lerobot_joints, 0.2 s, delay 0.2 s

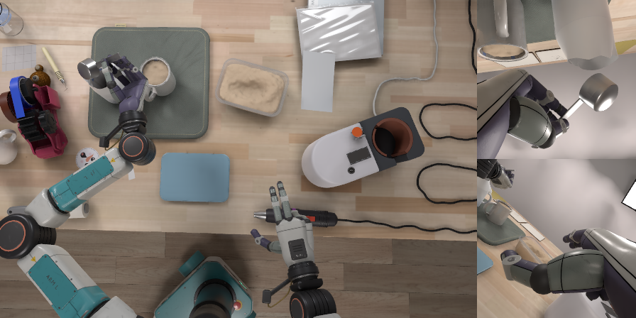R joints 141 5 -137 121 164 31 -25, 448 169 1086, 26 42 -87, 46 73 50, 85, tips 82 26 99, 24 124 108, 4 129 114, -8 29 64, -16 31 56. L joints -45 73 45 112 -8 -69 -62, 399 709 1127, 17 86 47, -63 -27 73, 0, tips 17 -41 122, 25 -54 121, 4 -51 123, -12 -46 118, -28 -50 106. Torso joints 396. Camera 407 262 1957, 7 8 -99, 73 -69 0
{"right_j1.pos": 140.6, "right_j2.pos": 5.2, "right_j3.pos": -136.8, "right_j4.pos": 121.0, "right_j5.pos": 163.9, "right_j6.pos": 30.6, "right_j7.pos": -24.8, "right_grip.pos": 92, "right_thumb_x.pos": 82.0, "right_thumb_y.pos": 26.1, "right_thumb_z.pos": 99.4, "right_index_x.pos": 23.9, "right_index_y.pos": 123.7, "right_index_z.pos": 108.1, "right_middle_x.pos": 4.2, "right_middle_y.pos": 129.3, "right_middle_z.pos": 114.0, "right_ring_x.pos": -7.7, "right_ring_y.pos": 29.0, "right_ring_z.pos": 64.5, "right_little_x.pos": -16.1, "right_little_y.pos": 30.6, "right_little_z.pos": 55.6, "left_j1.pos": -44.9, "left_j2.pos": 73.2, "left_j3.pos": 45.4, "left_j4.pos": 111.9, "left_j5.pos": -8.3, "left_j6.pos": -68.6, "left_j7.pos": -61.5, "left_grip.pos": 0, "left_thumb_x.pos": 16.7, "left_thumb_y.pos": -40.5, "left_thumb_z.pos": 121.8, "left_index_x.pos": 24.6, "left_index_y.pos": -53.6, "left_index_z.pos": 120.9, "left_middle_x.pos": 4.4, "left_middle_y.pos": -50.6, "left_middle_z.pos": 122.6, "left_ring_x.pos": -12.0, "left_ring_y.pos": -46.0, "left_ring_z.pos": 117.7, "left_little_x.pos": -27.8, "left_little_y.pos": -50.3, "left_little_z.pos": 106.2, "t1.pos": 396.1}

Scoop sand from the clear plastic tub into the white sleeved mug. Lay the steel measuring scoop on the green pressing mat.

{"right_j1.pos": 140.6, "right_j2.pos": 5.2, "right_j3.pos": -136.7, "right_j4.pos": 121.0, "right_j5.pos": 163.9, "right_j6.pos": 30.6, "right_j7.pos": -24.8, "right_grip.pos": 92, "right_thumb_x.pos": 82.2, "right_thumb_y.pos": 26.7, "right_thumb_z.pos": 99.6, "right_index_x.pos": 24.2, "right_index_y.pos": 124.0, "right_index_z.pos": 108.3, "right_middle_x.pos": 4.3, "right_middle_y.pos": 129.5, "right_middle_z.pos": 113.9, "right_ring_x.pos": -8.8, "right_ring_y.pos": 29.1, "right_ring_z.pos": 63.8, "right_little_x.pos": -15.2, "right_little_y.pos": 30.6, "right_little_z.pos": 56.2, "left_j1.pos": -45.2, "left_j2.pos": 73.1, "left_j3.pos": 45.8, "left_j4.pos": 112.0, "left_j5.pos": -7.8, "left_j6.pos": -68.3, "left_j7.pos": -62.5, "left_grip.pos": 0, "left_thumb_x.pos": 14.7, "left_thumb_y.pos": -69.0, "left_thumb_z.pos": 105.7, "left_index_x.pos": 20.0, "left_index_y.pos": -39.1, "left_index_z.pos": 115.0, "left_middle_x.pos": 4.1, "left_middle_y.pos": -45.7, "left_middle_z.pos": 119.6, "left_ring_x.pos": -11.4, "left_ring_y.pos": -41.2, "left_ring_z.pos": 115.6, "left_little_x.pos": -27.7, "left_little_y.pos": -50.3, "left_little_z.pos": 106.5, "t1.pos": 396.1}
